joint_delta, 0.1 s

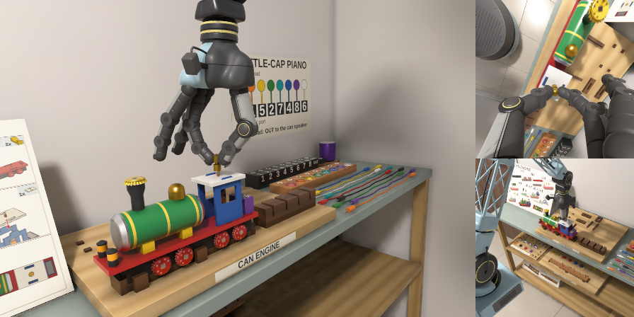R joints -8 33 2 111 4 33 -24, 682 120 191, 6 6 -100, 86 50 8, 6, tips 0 -14 174, 30 95 176, 0 15 177, -30 99 175. Torso joints 595. Camera 229 402 280, 80 -57 -19, -59 -81 -6

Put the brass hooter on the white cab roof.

R500502500499500499500494t500523488i500500500m500459476r500500500
